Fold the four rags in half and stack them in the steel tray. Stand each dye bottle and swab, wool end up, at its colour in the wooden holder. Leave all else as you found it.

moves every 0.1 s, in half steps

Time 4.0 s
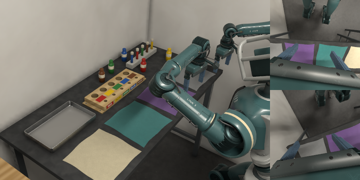C536 R631710601499600500429500430110e705646589 L582702543500600500428500431110e537660485

hold
B501501500
B502504501
B504508503
B507512505
B509516506
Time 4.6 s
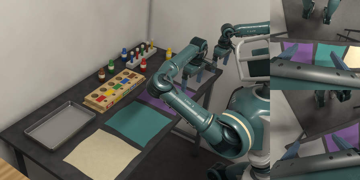C536 R626710600499600500429500429110e700646588 L578702541500600500429500430110e533660483

B511519507
B513523508
B515526509
B516528510
B517531511
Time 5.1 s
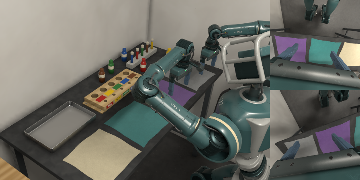C536 R608710595499600500432500427110e682646586 L562702535500600500431500428110e519660476

B518533511
B519535512
B520536513
B521537513
B521537513
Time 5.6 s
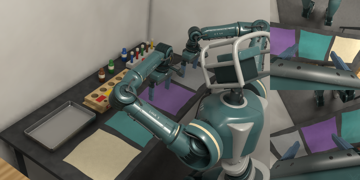C536 R584710587499600500435500424110e656646581 L541702526500600500434500425110e498660463

B521538513
B521537513
B521536513
B520536513
B519534512
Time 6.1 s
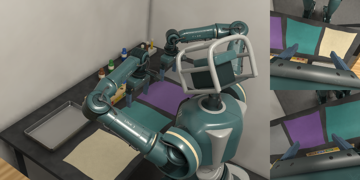C536 R556710578499600500439500421110e628646575 L516702514500600500438500422110e476660449

B518532511
B516530510
B515527510
B514524509
B512521507
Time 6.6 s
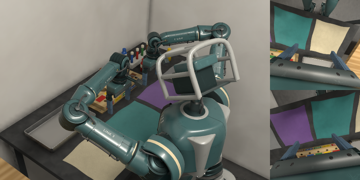C536 R532710568499600500443500418110e607646569 L495702502500600500442500419110e460660437

B510517506
B508514505
B505510504
B503506502
hold
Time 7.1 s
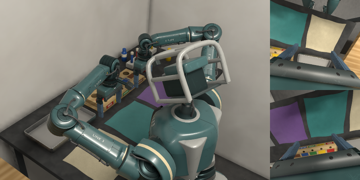C536 R523710563499600500444500417110e598646566 L487702497500600500443500418110e453660432

hold
hold
hold
hold
L496504495500494500500
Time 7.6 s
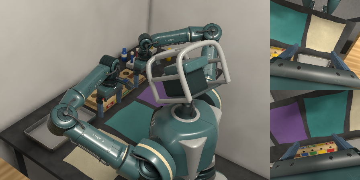C536 R523710564499600500444500417110e598646566 L487702497500600500443500418110e453660432

L494508490500488497494
L490512485500482497500
L486516480500476497492
L485518476500470497500
L483520473502466496494
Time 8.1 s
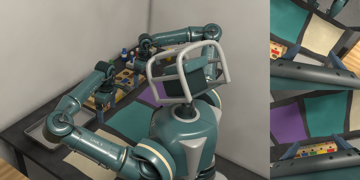C536 R523710564499600500444500417110e598646566 L483706492502600501463502407094e451662426

L480522473501466494500
L478522471501464494494
L480522470500464497500
L480522470500464497495e495506457
L480522473501464494500e497506456
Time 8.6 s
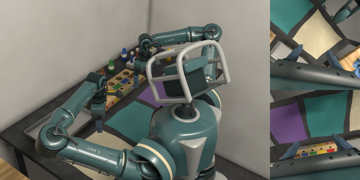C536 R523710564499600500444500417110e598646566 L478712484506600503498503400081e448665414

L480522473501464494494
L481522471502466496500
L480522470500466497494
L478522471499464496500
L480522473501464494494
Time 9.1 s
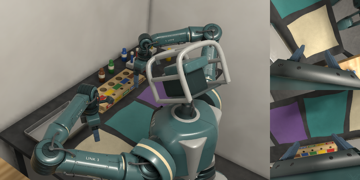C536 R523710564499600500444500417110e598646566 L472719476509599506532503405064e447669402

L481522471502464496500
L480522470500464497494
L478522471499464496500
L480522473501464494495
L480522473501466494500
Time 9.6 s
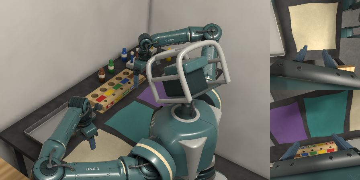C536 R523710564499600500444500417110e598646566 L467725468511599511563502422052e448675390

L481522474500468497496e509512458
L482520476500470497500e512506464
L486516480500474497497e508512470
L489512483500480497500e508510478
L491508489500486497500e506506485
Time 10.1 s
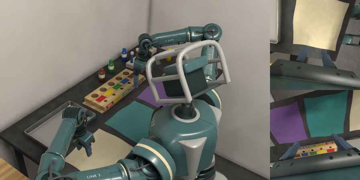C536 R523710564499600500444500417110e598646566 L463730462511598514580500440045e451678381

L495504494500492500500e502506490
hold
hold
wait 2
R503500503500504500500
R506498508500508503500
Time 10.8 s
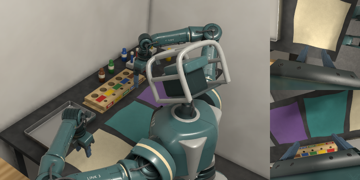C536 R523710564499600500443500418110e598646566 L463730462510598514581500441045e451679379

R512496514498514504500
R517496517498518504500
R519496520497524505500
R522496523496530508500
R527498527495534509500e544520497
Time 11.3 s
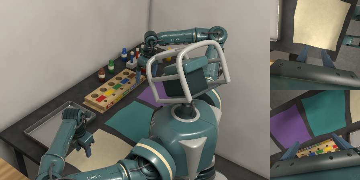C536 R528709569493600498428494431110e606651567 L463730462510598514581500441045e451679380

R530502527492538509500
R530504524491540511500
R529508523488542510500
R527514519485544510500
R523518515481544511500
